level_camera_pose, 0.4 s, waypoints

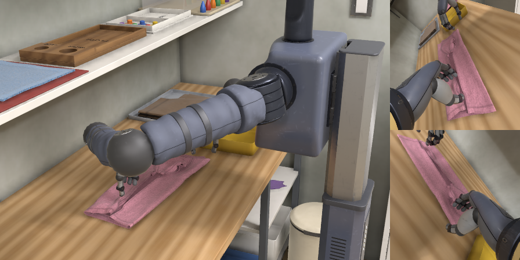R 16 717 1541, 2 100 -1, -100 2 0, 50, tips 15 14 124, 21 79 125, 4 80 125, -12 80 122, -28 82 109. L -204 717 1302, 0 100 0, -36 0 -93, 51, tips 15 -14 125, 21 -80 126, 4 -79 125, -13 -79 122, -28 -82 109. Base. Camera 798, -1 39 92, 100 2 0
R504679635502600499400502500050t500500500i500500500m500500500r500500500l500500500 L449679576500600500464500407051t500500500i500500500m500500500r500500500l500500500 B500500500

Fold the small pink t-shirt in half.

R504678641500600499407500464050r500500499l500499500 L451672614500600500456500410051
